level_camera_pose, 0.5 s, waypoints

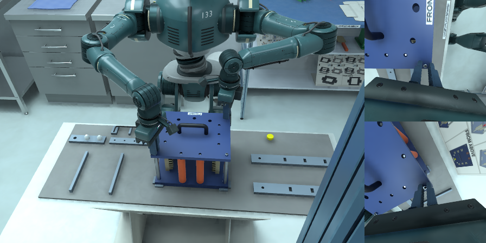R -115 726 679, 0 100 0, -42 1 -91, 9. L 128 725 839, 0 100 0, 32 0 95, 17. Base. Camera 901, -3 67 74, 100 4 0
R471681420500600500458501409009 L532681460500600500532500595017 B500500500

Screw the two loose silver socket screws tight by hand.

R471681420500600500463501407024 L532681460500600500537500593000
